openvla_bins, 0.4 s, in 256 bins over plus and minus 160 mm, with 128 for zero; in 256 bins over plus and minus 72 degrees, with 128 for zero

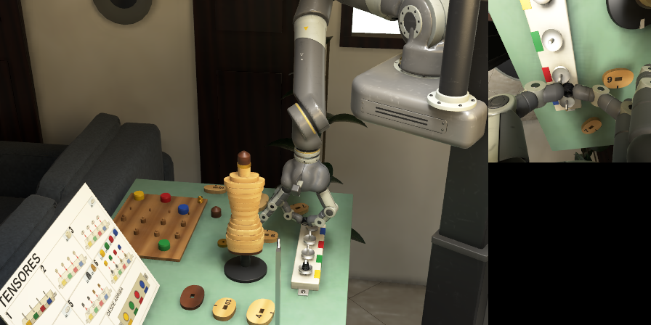R 147 146 1692, 0 89 45, -93 -17 34, 10, tips 0 -19 158, 30 106 171, 0 14 160, -30 100 174. Base. Camera 981, -1 -89 -45

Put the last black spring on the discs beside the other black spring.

131 143 98 128 152 140 0 128 128 128 128 128 128 128 128 128 128 128 128 128 128 128
